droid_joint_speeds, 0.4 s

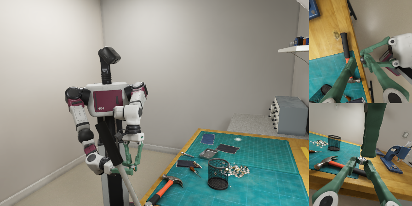R joints 40 -9 33 -70 39 -120, 625 72 124, 61 79 -1, 79 -61 0, 20. L joints 73 -3 43 11 -97 -15, 636 78 169, 22 -9 -97, -61 -79 -7, 21. Torso joints 824. Camera 1490 -12 600, -95 22 -21, 23 97 -4

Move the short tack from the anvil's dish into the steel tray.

[0.00, 0.00, 0.00, 0.00, 0.00, 0.00, 1.00, 0.01, -0.01, -0.01, -0.03, 0.01, 0.00, 0.91, 0.000]
